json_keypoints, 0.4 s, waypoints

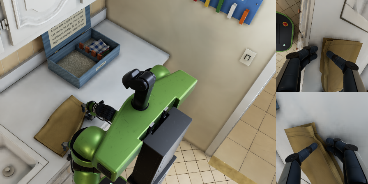R 435 -147 29, 45 -1 -89, -89 3 -45, 23, tips 0 -21 145, 12 19 147, -12 19 147. L 331 107 27, 44 9 -89, 88 18 45, 22, tips 0 20 145, 12 -19 146, -12 -19 146. Base. Camera -259 630 1539, 28 -58 -77, -79 -59 15
{"right": {"points": [380.9, -145.4, 136.0, 453.6, -147.4, 38.2, 415.4, -146.2, 19.1], "thumb": [0.0, -20.5, 145.4], "index": [11.5, 19.2, 146.6], "middle": [-11.5, 19.4, 146.5]}, "left": {"points": [278.8, 97.0, 134.6, 349.9, 111.2, 36.7, 312.8, 103.7, 17.8], "thumb": [0.0, 20.3, 145.4], "index": [11.5, -19.0, 146.4], "middle": [-11.5, -19.3, 146.5]}, "base": [0.0, 0.0, 0.000]}

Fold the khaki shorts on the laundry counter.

{"right": {"points": [390.2, -144.1, 162.9, 443.3, -149.9, 52.6, 395.0, -145.0, 40.4], "thumb": [0.0, -24.3, 145.3], "index": [11.5, 22.7, 146.7], "middle": [-11.5, 23.2, 146.6]}, "left": {"points": [286.7, 101.5, 161.7, 339.7, 110.2, 51.5, 292.0, 101.8, 39.2], "thumb": [0.0, 24.1, 145.5], "index": [11.5, -22.5, 146.4], "middle": [-11.5, -22.9, 146.5]}, "base": [0.0, -0.2, 0.000]}
